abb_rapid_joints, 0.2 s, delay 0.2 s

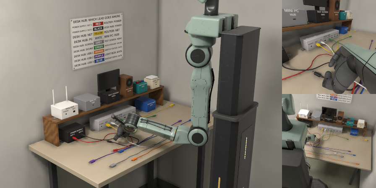R joints -22 -8 110 -44 -74 106, 562 37 817, 55 12 -82, 31 -95 7, 7, tips 22 37 129, 24 75 131, 8 53 90, -13 48 79. Torso joints 644. Base. Camera -765 1601 1760, 56 -76 -32, -80 -59 0
MoveAbsJ [-21.7,-7.7,109.9,-44.3,-74.2,105.7], vmax, fine, tool0;
g_MoveTo 7.4;
Set_thumb [22.4,37.3,129.2];
Set_index [23.6,74.9,130.9];
Set_middle [8.3,52.7,89.7];
Set_ring [-13.4,48.5,79.3];
Set_torso [644.4];
Set_base [0.0,0.0,0.0];

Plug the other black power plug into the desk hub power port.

MoveAbsJ [-27.8,-1.8,103.7,-50.5,-88.8,119.4], vmax, fine, tool0;
g_MoveTo 7.6;
Set_thumb [22.4,37.5,129.2];
Set_index [23.5,74.7,130.9];
Set_middle [8.2,52.9,89.1];
Set_ring [-13.9,48.5,79.5];
